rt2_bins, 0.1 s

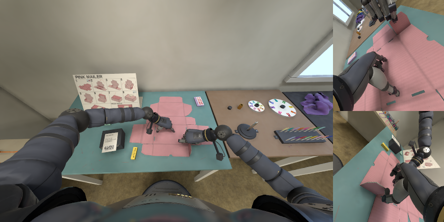R 382 -108 870, 17 18 -97, -1 98 19, 26, tips 15 20 105, 16 77 108, 6 44 74, -10 40 66, -22 39 60. L 483 18 813, 1 -1 -100, -5 100 -1, 71, tips 14 13 122, 15 -102 125, 6 -44 73, -10 -40 65, -22 -39 59. Base. Head 2 52. Camera 121 3 1499, 62 2 -79, 3 -100 0

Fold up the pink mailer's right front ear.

0 128 136 124 128 128 128 185 128 127 128 128 128 128 128 128 128 128 128 128 128 128 128 128 128 128 128 128 128 105 128 128 128 128 128 128 128 128 128 128 128 128 128 128 128 128 128 128 128 128
